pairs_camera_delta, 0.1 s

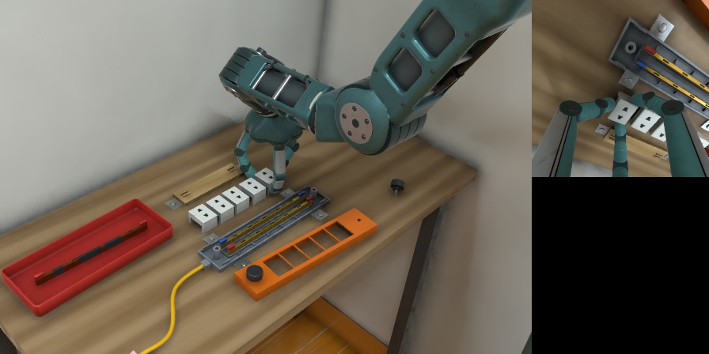R 7 -2 1167, -6 79 61, -71 40 -58, 33, tips 0 -17 149, 24 14 152, -26 15 153. Base. Camera 733, 5 -79 -61

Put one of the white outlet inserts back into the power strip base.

position x=+0 y=-2 z=-1 grip=-15 thumb thumb_x=+0 thumb_y=+5 thumb_z=-2 index index_x=-18 index_y=-10 index_z=-9 middle middle_x=+19 middle_y=-11 middle_z=-8 | base forward=+0 left=+0 turn_left=+0.0
